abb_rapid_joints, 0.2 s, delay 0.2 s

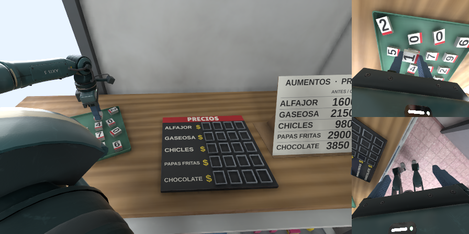R joints 112 38 -91 109 -69 96 -108, 396 -129 273, 0 0 -100, 0 -100 0, 110. L joints 74 97 -89 80 -85 75 -51, 303 648 70, 0 0 -100, -54 -84 -1, 37. Torso joints 420. Base. Head 40 40. Camera 94 55 508, 59 49 -64, 64 -77 0
T_ROB_R: MoveAbsJ [112.0,38.4,-90.6,109.4,-69.3,96.4,-107.9], vmax, fine, tool0;
T_ROB_R: g_MoveTo 110.0;
T_ROB_L: MoveAbsJ [73.7,97.2,-89.0,80.0,-85.4,75.2,-50.7], vmax, fine, tool0;
T_ROB_L: g_MoveTo 36.8;
Set_torso [420.3];
Set_base [0.0,0.0,0.0];
Set_head [40.1,40.1];

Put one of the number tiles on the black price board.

T_ROB_L: MoveAbsJ [73.7,87.8,-83.9,89.7,-90.4,79.0,-35.7], vmax, fine, tool0;
T_ROB_L: g_MoveTo 26.8;
Set_base [-0.1,0.0,0.0];
